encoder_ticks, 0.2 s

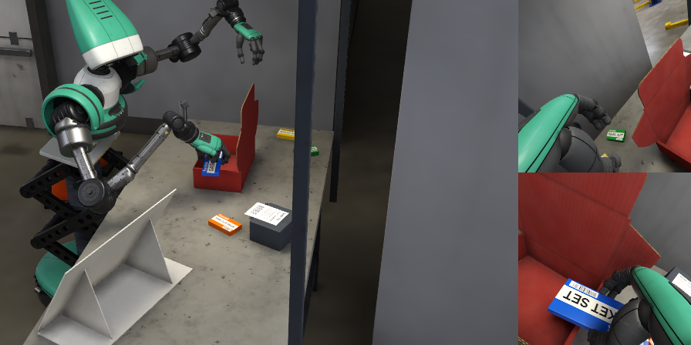R joints 53 42 -24 122 56 -87 42, 525 -129 914, -5 31 -95, 98 18 1, 50, tips 15 15 124, 23 80 125, 6 80 125, -10 43 56, -22 42 51. L joints 94 60 -38 98 91 -85 14, 554 249 1116, 9 -23 -97, -89 41 -18, 44, tips 15 -18 124, 24 -76 125, 6 -76 125, -10 -40 66, -22 -39 59. Torso joints 154. Base. Camera 1139 -2025 2071, -20 83 -52, 97 23 0
2648,2530,1779,3431,2690,1054,2521,50,15,15,124,23,80,125,6,80,125,-10,43,56,-22,42,51,3119,2736,1619,3169,3081,1078,2205,44,15,-18,124,24,-76,125,6,-76,125,-10,-40,66,-22,-39,59,154,0,0,2048

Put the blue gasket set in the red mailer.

2707,2433,1678,3422,2602,1026,2597,35,16,33,121,23,71,124,6,71,123,-10,43,55,-22,42,51,3118,2737,1620,3169,3082,1079,2205,44,15,-17,124,24,-76,125,6,-76,125,-10,-40,66,-22,-39,59,154,0,0,2048
